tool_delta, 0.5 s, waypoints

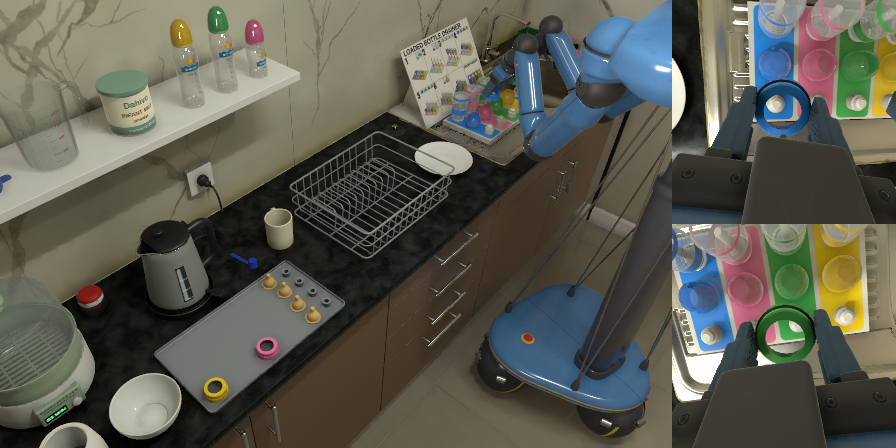R 642 972 1904, -28 92 27, 68 0 74, 54. L 536 962 1788, -22 89 41, 80 -8 60, 50. Base. Camera 1152, -1 66 75, 100 1 0

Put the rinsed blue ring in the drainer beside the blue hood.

R500499500500500500490 L500499500500500500489 B500492495
